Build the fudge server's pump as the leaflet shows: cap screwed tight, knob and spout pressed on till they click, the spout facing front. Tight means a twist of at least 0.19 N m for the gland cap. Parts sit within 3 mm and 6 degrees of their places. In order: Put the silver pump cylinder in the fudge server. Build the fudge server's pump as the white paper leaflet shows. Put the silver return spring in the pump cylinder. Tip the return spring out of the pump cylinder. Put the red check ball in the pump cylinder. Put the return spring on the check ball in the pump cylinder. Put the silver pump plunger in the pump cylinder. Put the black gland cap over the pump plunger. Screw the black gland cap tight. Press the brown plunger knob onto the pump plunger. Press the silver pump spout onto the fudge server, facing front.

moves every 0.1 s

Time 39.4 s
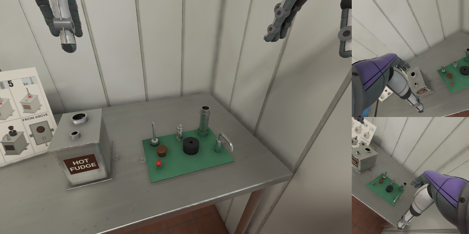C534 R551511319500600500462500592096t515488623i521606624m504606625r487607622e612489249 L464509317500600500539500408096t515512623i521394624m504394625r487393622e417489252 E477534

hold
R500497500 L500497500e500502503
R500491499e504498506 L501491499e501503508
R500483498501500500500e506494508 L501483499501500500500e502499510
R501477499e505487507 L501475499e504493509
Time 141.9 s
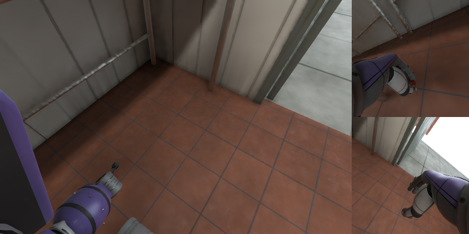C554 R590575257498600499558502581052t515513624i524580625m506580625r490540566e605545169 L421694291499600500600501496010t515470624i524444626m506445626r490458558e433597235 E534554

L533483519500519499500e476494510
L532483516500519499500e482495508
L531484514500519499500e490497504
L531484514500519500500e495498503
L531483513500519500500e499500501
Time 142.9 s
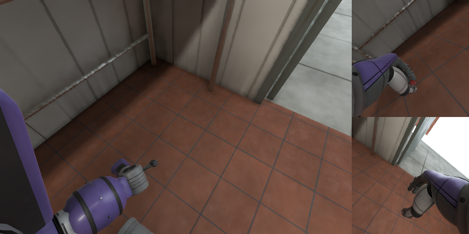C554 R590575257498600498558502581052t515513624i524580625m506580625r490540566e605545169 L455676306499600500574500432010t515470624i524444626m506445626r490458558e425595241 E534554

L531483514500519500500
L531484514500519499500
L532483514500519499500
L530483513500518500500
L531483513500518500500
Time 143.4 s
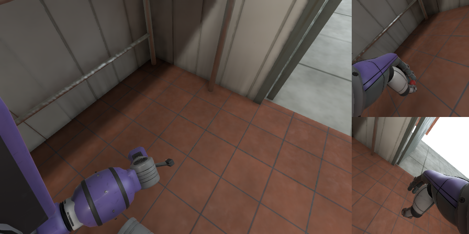C554 R590575257498600499558502581052t515513624i524580625m506580625r490540566e605545169 L472667313499600500547500412010t515470624i524444626m506445626r490458558e425595248 E534554

L529485513500518499500e500500519
L524487512500515499500e498499518
L517490508500511500500e499499513
L509495504e500500507
L503499501
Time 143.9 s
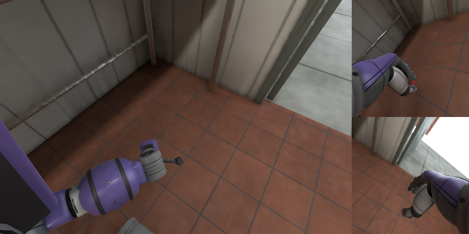C554 R590575257498600498558502581052t515513624i524580625m506580625r490540566e605545169 L481662317499600500529500404010t515470624i524444626m506445626r490458558e425595255 E534554

L500500500500500499500t502491498i498506498
hold
hold
hold
L500500500 B503497500
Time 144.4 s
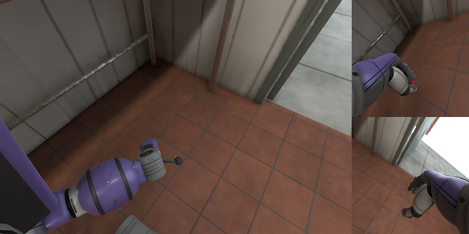C554 R590575257498600499558502581052t515513624i524580625m506580625r490540566e605545169 L481662317500600500529500404011t516471624i524444626m506445625r490458558e425595255 E534554

B509492500
B515486500
B521481500
B526476500
B531471500
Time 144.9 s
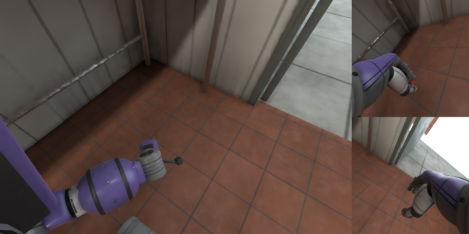C554 R590575257498600498558502581052t515513624i524580625m506580625r490540566e603545169 L481662317500600500529500404011t516471624i524444626m506445625r490458558e423595254 E534554

B535468500
B539465501
B541463501
B541463500
B541463500
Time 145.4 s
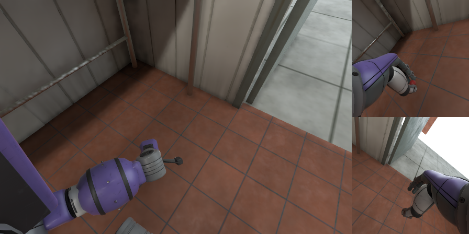C554 R590575257498600499558502581052t515513624i524580625m506580625r490540566e602545169 L481662317500600500529500404011t516471624i524444626m506445625r490458558e422595254 E534554

B540464500
B537466501
B534468500
B531471500
B527476500
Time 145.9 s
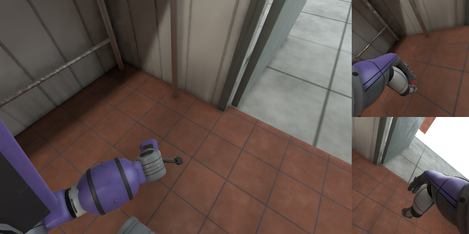C554 R590575257498600498558502582052t515513624i524580625m506580625r490540566e603544169 L481662317500600500529500404011t516471624i524444626m506445625r490458558e422595254 E534554

B521481500
Lt500491498m500503499 B515487500
B509492500
hold
hold
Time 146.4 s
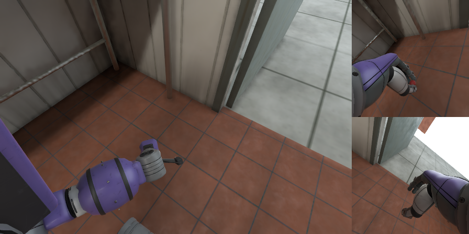C554 R590575257498600498558502582052t515513624i524580625m506580625r490540566e605545169 L481662317500600500529500404011t515471625i524444626m506445626r490458558e425595255 E534554

hold
hold
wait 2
R500498500 L500498500e502500495
R500494500e499500501 L500494500e505498490
R500489500e498498502 L500489500e507495487
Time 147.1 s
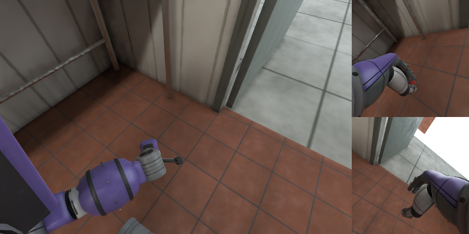C554 R590575257498600498558502581052t515513624i524580625m506580625r490540566e605545170 L481662317500600500529500404011t515471625i524444626m506445626r490458558e426596253 E534554

R500485500e498494502 L500485499e507492487
R500480500e498490502 L500481500e507488488
R500476500e497487502 L500477501e507485489
R500473500e497485503 L501473500e507483489
R500471499e497483503 L500471500501500500500e506482489
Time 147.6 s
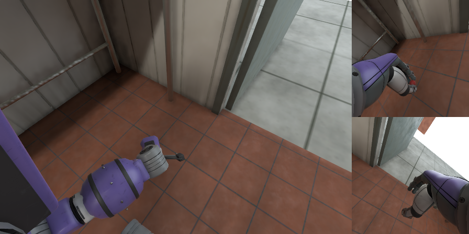C554 R591572259498600499558502581052t515513624i524580625m506580625r490540566e605548173 L482659319500600500529500404011t515471625i524444626m506445626r490458558e430598249 E534554

R499474500e497483501 L500474500e506481491
R500476500e496482501 L500476501e506480493
R500477500e496481499 L501477501e506480494
R500476500501500499500e496481499 L500477500e505479494
R500478500e495481498 L500479500e505479495
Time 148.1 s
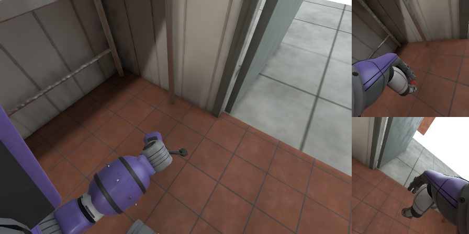C554 R594571262499600499558501582052t515513624i524580625m506580625r490540566e605551177 L485658323500600501529501404011t515471625i524444626m506445626r490458558e436599248 E534554

R500479500500500500500e496481499 L500479500e505479495
R500479500e496480499 L501479500e505479495
R500480500e495481499 L500480500e504478495
R500480500e495481499 L500479500e504478496
R500479500e496480499 L500479500e504478496
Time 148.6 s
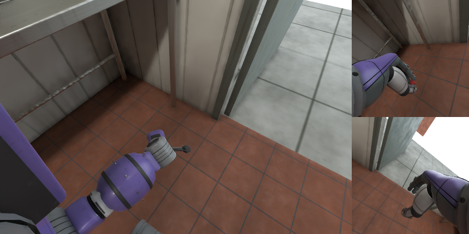C554 R596573265499600499558502582052t515513624i524580625m506580625r490540566e605553180 L487660326500600501529501404011t515471625i524444626m506445626r490458558e441601249 E534554

R500479500e496480499 L500479500e505478496
R500479501e496480499 L500479500e505478495
R500479501e496480499 L500479500e504478496
R500481500e496481499 L500481500e504479497
R500480500e496481499 L500479500e504479496
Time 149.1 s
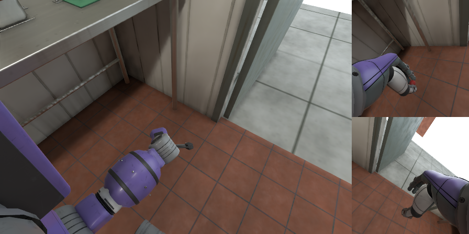C554 R599575269499600499558502582052t515513624i524580625m506580625r490540566e606555183 L490662330500600501529501404011t515471625i524444626m506445626r490458558e445602250 E534554

R500480500e496481499 L500480500e504479496
R500480500e496482499 L500481500e504479496
R500480500e496481500 L500480500e504479496
R500480500e496481500 L500479500e504479496
R500480500e497482500 L500480500e504480496
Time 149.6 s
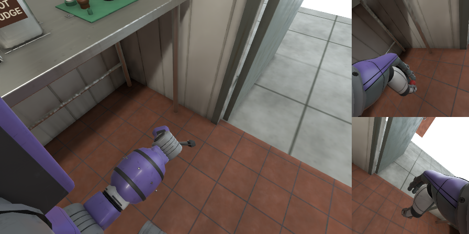C554 R601576272499600499558502582052t515513624i524580625m506580625r490540566e606558185 L492663332500600501528501404011t515471625i524444626m506445626r490458558e449603251 E534554

R500479500e497482501 L500479500e505480496
R500479500e497482501 L500479500e505480496
R500481500e497483501 L500480500e505480496
R500481500e497483501 L500481500e505480496
R500481500e497483501 L500482499e506480496
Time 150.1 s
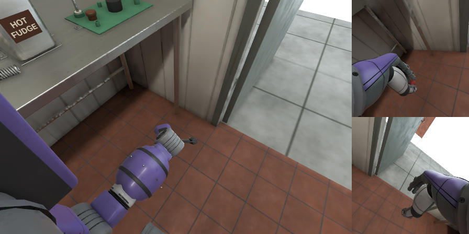C554 R602576274499600499558502582052t515513624i524580625m506580625r490540566e605559188 L493663335500600501529501404011t515471625i524444626m506445626r490458558e454604251 E534554

R501483501e497483500 L500483499e506480496
R501487500e496486500 L499487500e507482496
R500492500e497492500 L499492500499500500500e507488496
Re498498501 L500496499e506495496
Le504499497
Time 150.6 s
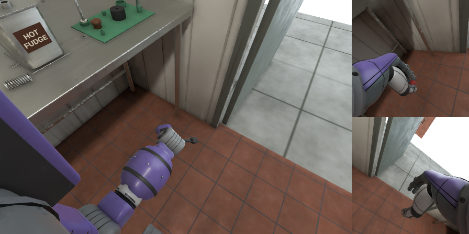C554 R603578276499600499558502582052t515513624i524580625m506580625r490540566e605561189 L494665336500600500528500404011t515471625i524444626m506445626r490458558e458604251 E534554

hold
R500499500500500500500
hold
R500499500
R500497500 L500498500e497499502
R500493500e499497502 L500493500i499505498m500504498e491495507
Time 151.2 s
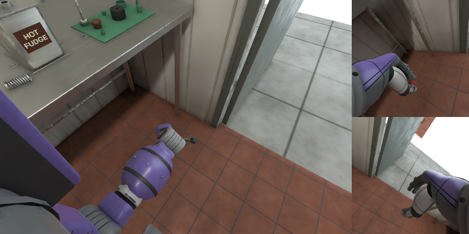C554 R603578276499600499558502582052t515513624i524580625m506580625r490540566e605562190 L494665336500600500528500404011t515471625i524444626m506445626r490458558e458604251 E534554

R500487500e497493503 L501487501e486489510
R500482500e497487502 L501482502e485483512
R500477500e498482502 L500477501e485480512
R500472500e498480504 L500472501e485478511
R500473500e498480504 L500474501500500500500e488478510
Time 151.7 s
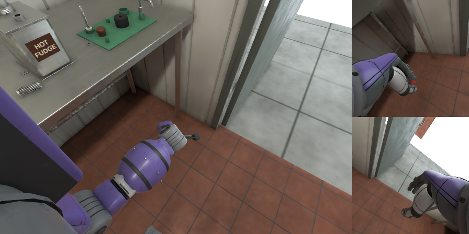C554 R605575278499600499558502582052t515513624i524580625m506580625r490540566e605564193 L496662338500600500528500404011t515471625i524444626m506445626r490458558e452605258 E534554

R500476500e498480501 L501477501e491478508
R500479500e498480500 L501479500500500499500e492478508
R500478500e498480500 L501477501e492477508
R500476500e497479500 L500476501e492476508
R500476501501500500500e497479500 L500477500500500500500e493476508
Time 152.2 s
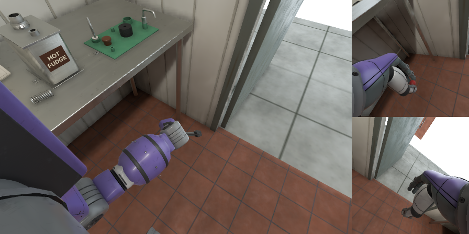C554 R606575280499600499558502582052t515513624i524580625m506580625r490540566e606565196 L498662341501600501529500404011t515471625i524444626m506445626r490458558e449605265 E534554

R500477501e497478499 L500478501e495476506
R500479500e497478499 L500479501e498477503
R500477499500500499500e497478499 L500477501e500477501
R500479500e496479499 L500479500500500500500e501477500
R500478500e496477499 L501477500e501476500
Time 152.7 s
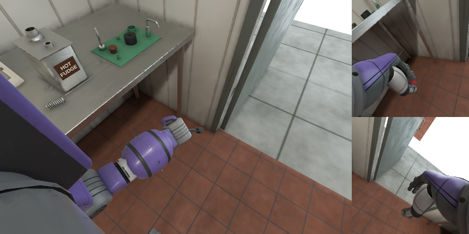C554 R609575283499600500558500582052t515513624i524580625m506580625r490540566e606566199 L500662344501600501529501404011t515471625i524444626m506445626r490458558e450604270 E534554

R500479500e495477498 L501478500e501475500
R500480500e494478497 L500480500e501475499
R500479500e494477497 L500480500e502474499
R500479500e493477497 L500479499e501474499
R500482500e491478497 L499482498e501474499
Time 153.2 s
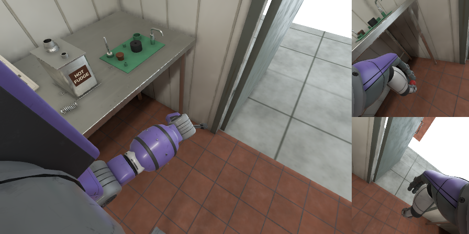C554 R613577289499600500558500582052t515513624i524580625m506580625r490540566e607567204 L504664350501600501528501404011t515471625i524444626m506445626r490458558e455604275 E534554

R499488500499500501500e490480495 L498488498e503474499
Re491488496 L498495497499500501500e503482499
R500502500 L498500497
R500505499 L498504497
R500498500500500500500 L500499500500500500500
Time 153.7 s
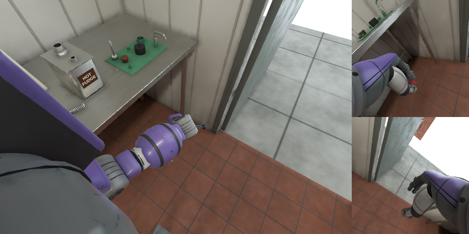C554 R615583292498600498558502582052t515513624i524580625m506580625r490540566e606567206 L506669352500600500529500404011t515471625i524444626m506445626r490458558e458603278 E534554

hold
hold
L503487501500503500500
L504474500500507500500
L505462499500511500500
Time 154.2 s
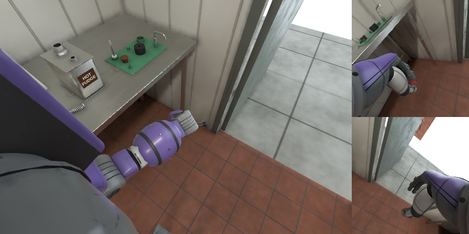C554 R615582293498600498558503582052t515513624i524580625m506580625r490540566e606567206 L507662352500600500522500402011t515471625i524444626m506445626r490458558e456603278 E534554

L507455498500514500500
L508449498500516500500e480495509
L508448498500516500500e482493514
L508448498500516500500
L508447498500516499500
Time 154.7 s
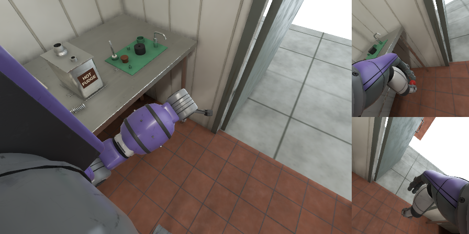C554 R615582293498600498558502581052t515513624i524580625m506580625r490540566e607567206 L511636351500600501494501400011t515471625i524444626m506445626r490458558e447600283 E534554

L508448499499516500500
L508447499499516500500
L508446499500516500500
L508449498500516500500e500486527
L508447498500516500500
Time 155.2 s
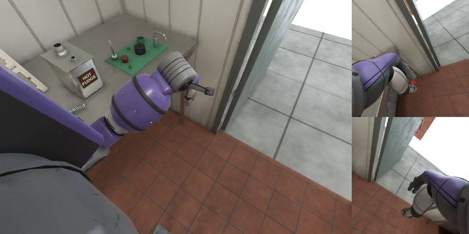C554 R615582293498600498558502581052t515513624i524580625m506580625r490540566e607567206 L515609349500600501465501406011t515471625i524444626m506445626r490458558e446595294 E534554

L508447498499516500500
L508447498499516500500
L508448499500516500500
L508448498500516500500
L507451498499515500500e506470534
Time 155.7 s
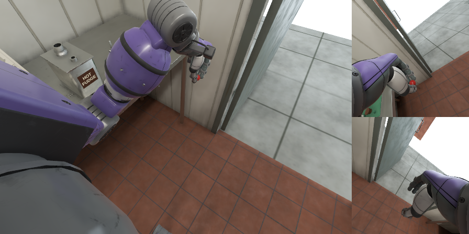C554 R615582293498600498558502581052t515513624i524580625m506580625r490540566e607567206 L519581348500600501439501420011t515471625i524444626m506445626r490458558e452585309 E534554

L506458499499512500500e497467532
L504470500499509500500e495472524
L502483499e497485512
hold
L500499500500500499500
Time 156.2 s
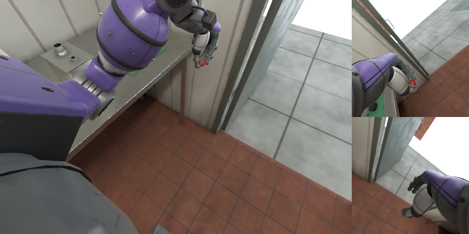C554 R615582293498600498558502581052t515513624i524580625m506580625r490540566e607567206 L520571348500600500431500428011t515471625i524444626m506445626r490458558e451574320 E534554

Lt502490498m500504498
hold
hold
B501500503
B504499509
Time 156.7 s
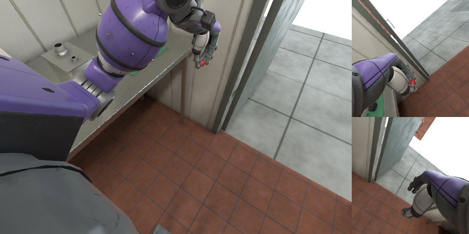C554 R615582293498600498558502581052t515513624i524580625m506580625r490540566e606567206 L521571348501600500431501428011t516470625i524444626m507445625r490458558e451574320 E534554

B508498516
B511498523
B515497530
B518496535
B521496541
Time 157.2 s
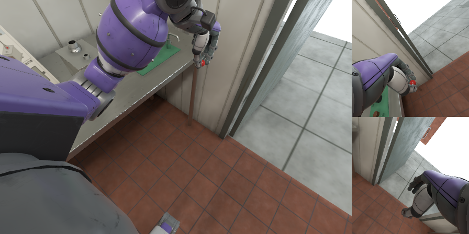C554 R615582293498600498558502581052t515513624i524580625m506580625r490540566e606567204 L521571348501600500431501428011t516470625i524444626m507445625r490458558e451574320 E534554

B523496547
B526495554
B529495559
R501500500 B531494563
B534494568
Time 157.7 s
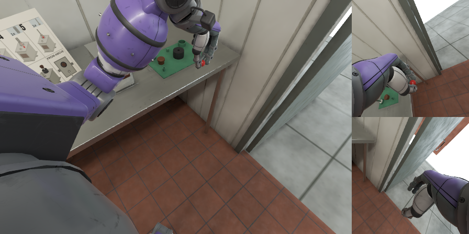C554 R615582293498600498558502581052t515513624i524580625m506580625r490540566e605567203 L520571348501600500431501428011t516470625i524444626m507445625r490458558e452574320 E534554

B536494572
B538494576
Lt500490497i499504499 B540493580
B541493582
B542494585
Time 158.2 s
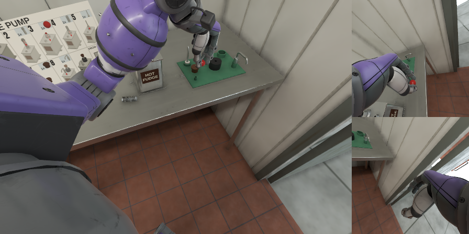C554 R615582293498600498558502581052t515513624i524580625m506580625r490540566e604567202 L520571348501600500431501428011t516470624i524443626m507445626r490458558e452574320 E534554

B542494585
B543493586
B544493588
B544493589
L501501501500500501500 B543493587
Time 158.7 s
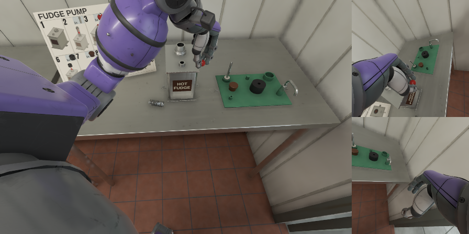C554 R615582293498600498558503581052t515513624i524580625m506580625r490540566e604567201 L520571348501600500431500428011t516470624i524443626m507445626r490458558e451574319 E534554

L499500501 B543493586
B542494584
B541494583
B541494582
B539493577
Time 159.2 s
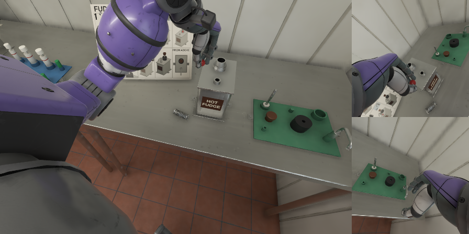C554 R615582293498600498558503581052t515513624i524580625m506580625r490540566e604567202 L520571348500600500431500428011t516470624i524443626m507445626r490458558e452574319 E534554

B536494573
B535494572
B533494567
B531494563
B528495556
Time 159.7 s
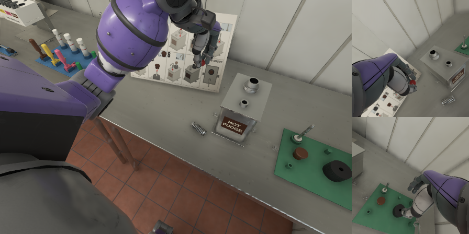C554 R615582293498600498558503581052t515513624i524580625m506580625r490540566e605567203 L520571348500600500431500428011t516470624i524443626m507445626r490458558e451574319 E534554

B526495553
B523496547
Lt499491498i499506498 B520496540
B517497534
B513497527
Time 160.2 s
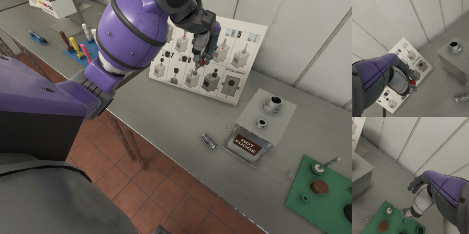C554 R615582293498600498558503581052t515513624i524580625m506580625r490540566e606567205 L520571348500600500431500428011t515470625i524444626m507445626r490458558e451574320 E534554

B510498521
B507498515
B504499508
hold
hold
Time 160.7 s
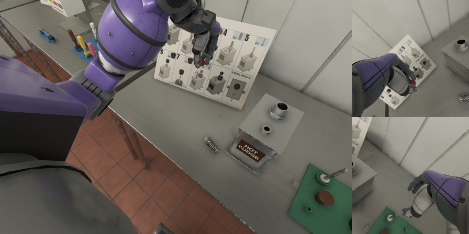C554 R615582293498600498558503581052t515513624i524580625m506580625r490540566e606567206 L520571348500600500431500428011t515470625i524444626m507445626r490458558e451574320 E534554

hold
hold
hold
E498500
E482496
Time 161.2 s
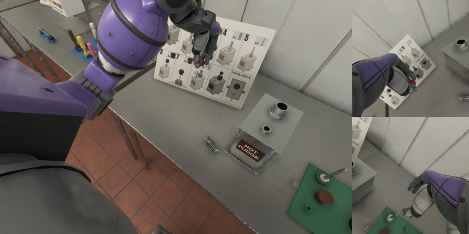C554 R615582293498600498558502582052t515513624i524580625m506580625r490540566e607567207 L520571348500600500431500427011t515470625i524444626m507445626r490458558e450574319 E534554

E454488
E419479
E388472
E369467
E365466
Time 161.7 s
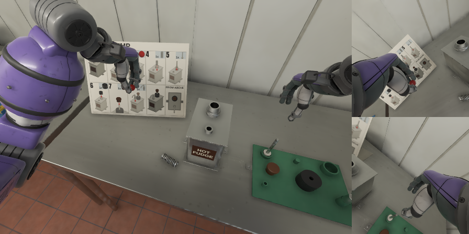C547 R573584337499600498513502599052t515513624i524580625m506580625r490540566e606569257 L464573342500600500473500404011t515470625i524444626m507445626r490458558e415576284 E507547

Lt501490497i499504498 E377469
E404475
E441485
hold
hold
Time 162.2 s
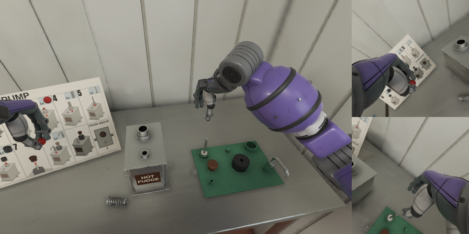C541 R524587356500600498472502596052t515513624i524580625m506580625r490540566e586572295 L422575316500600500514500401010t515470624i524444626m507445626r490458558e400579244 E483541

hold
hold
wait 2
L510501506500501500500e499496505
L521502513500503500500e499491511
L531503520500505500500e500487517
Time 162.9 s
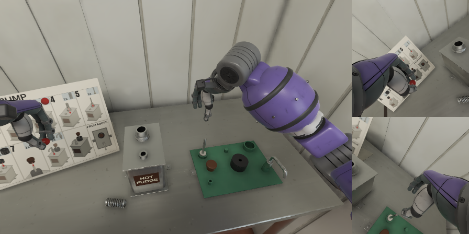C541 R523587356500600498472502596052t515513624i524580625m506580625r490540566e586572296 L426576318500600500512500401010t515470624i524444626m507445626r490458558e400577246 E483541

L537504524500505500500e508491523
L540505526500506500500e517497528
L542505527501506499500
L541504526501506499500
L542504527501506500500t502491498i499505499
